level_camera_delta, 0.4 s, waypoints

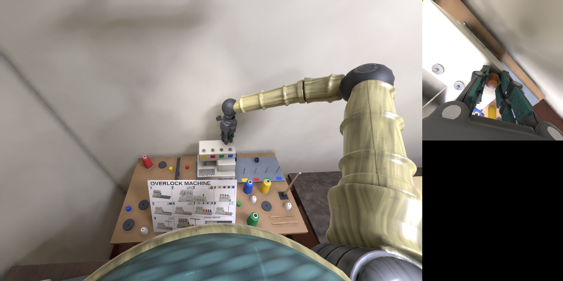R 96 678 668, 0 100 1, 85 0 53, 24. Base. Head -13 46. Camera 922, 0 72 70, 100 0 0

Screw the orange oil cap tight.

R500499500499540500490 B500500500
